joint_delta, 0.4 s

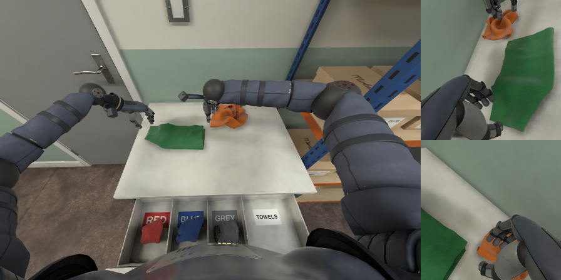R joints 89 22 -97 91 -127 72 -102, 616 -39 909, 0 0 -100, 100 -2 0, 36, tips 15 21 124, 21 73 125, 4 72 125, -13 73 122, -28 74 109. L joints 68 50 -67 77 96 -61 -36, 619 257 882, -1 0 -100, -56 83 0, 37, tips 15 -21 124, 21 -73 126, 4 -72 125, -12 -73 121, -27 -75 109. Torso joints 652. Base. Head -5 52. Camera 125 -6 1356, 61 -5 -79, -9 -100 0

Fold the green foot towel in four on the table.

R488460496461491503518501t500500500i500500500m500500500r500500500l500500500 L502514482550400556697501t500501500i500500500m500500500r500499500l499500499 B500500500 E500500
